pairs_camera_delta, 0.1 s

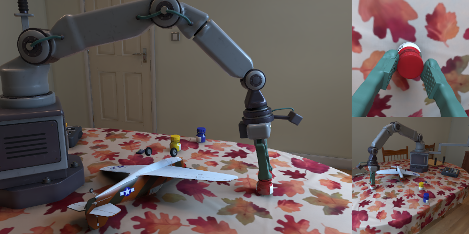R 214 126 684, 18 97 17, -34 22 -91, 30. Camera 1115, 0 -97 -25

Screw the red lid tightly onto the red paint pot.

position x=-2 y=+2 z=+1 rotation rx=+0.5 ry=-0.1 rz=+0.4 grip=+17
